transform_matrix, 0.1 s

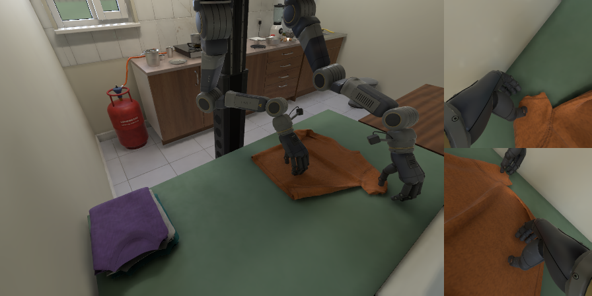R 408 -79 816, 0 0 -100, 100 -3 0, 46, tips 15 16 125, 21 78 125, 4 77 125, -13 78 122, -28 80 109. L 674 73 824, -9 4 -100, -94 33 10, 40, tips 15 -20 125, 21 -74 126, 4 -74 126, -13 -75 122, -28 -77 110. Base. Camera 733 -627 1354, -66 44 -61, 57 82 -2
right matrix: 0.028 1.000 0.004 0.408 1.000 -0.028 0.004 -0.079 0.004 0.004 -1.000 0.816; gripper: 0.046; thumb: 0.015 0.016 0.125; index: 0.021 0.078 0.125; middle: 0.004 0.077 0.125; ring: -0.013 0.078 0.122; little: -0.028 0.080 0.109
left matrix: -0.332 -0.939 -0.090 0.674 -0.943 0.330 0.036 0.073 -0.004 0.097 -0.995 0.824; gripper: 0.040; thumb: 0.015 -0.020 0.125; index: 0.021 -0.074 0.126; middle: 0.004 -0.074 0.126; ring: -0.013 -0.075 0.122; little: -0.028 -0.077 0.110
base: 0.000 0.000 0.000

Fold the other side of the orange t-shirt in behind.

right matrix: 0.028 1.000 0.004 0.408 1.000 -0.028 0.004 -0.079 0.004 0.004 -1.000 0.815; gripper: 0.048; thumb: 0.015 0.015 0.125; index: 0.021 0.078 0.126; middle: 0.004 0.078 0.126; little: -0.027 0.080 0.109
left matrix: -0.332 -0.939 -0.089 0.679 -0.943 0.330 0.036 0.071 -0.004 0.095 -0.995 0.824; index: 0.021 -0.073 0.126; ring: -0.013 -0.074 0.122
